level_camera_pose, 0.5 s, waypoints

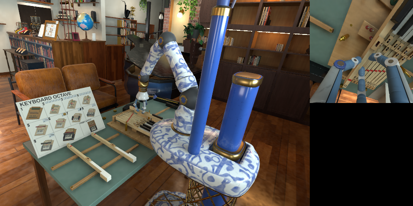R -54 547 1165, 0 100 0, -60 0 -80, 24, tips 0 -8 147, 22 14 147, -22 14 147. Base. Camera 650, 3 38 92, 100 -8 0
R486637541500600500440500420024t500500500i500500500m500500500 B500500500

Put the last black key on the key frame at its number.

R486640541500600500439500421010t500513493i496490497m504490497
